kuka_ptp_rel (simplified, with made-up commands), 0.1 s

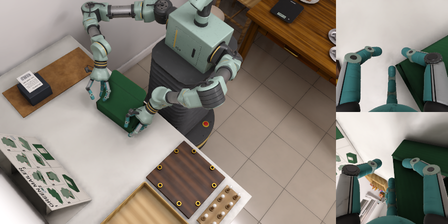R joints 76 52 -73 119 90 -76 -66, 540 -154 106, 46 41 -79, -84 48 -25, 48, tips 0 -32 147, 28 16 147, -27 16 147. L joints 121 18 -140 122 -152 53 29, 550 79 87, 62 -16 -77, -1 -98 20, 46, tips 0 30 146, 27 -16 147, -27 -16 146. Torso joints 261. Base. Camera 1044 561 1489, -43 -26 -86, -68 73 11

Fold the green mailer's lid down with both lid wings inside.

R: PTP_REL {A1 0.94, A2 0.16, A3 -0.16, A4 -1.47, A5 5.27, A6 -0.87, A7 -0.65}
R: GRIP(47.3)
R: SET_index({index_x 0.8, index_y -1.6, index_z 0.7})
L: PTP_REL {A1 -0.35, A2 1.12, A3 0.76, A4 -1.77, A5 5.83, A6 -2.99, A7 -4.75}
L: GRIP(47.1)
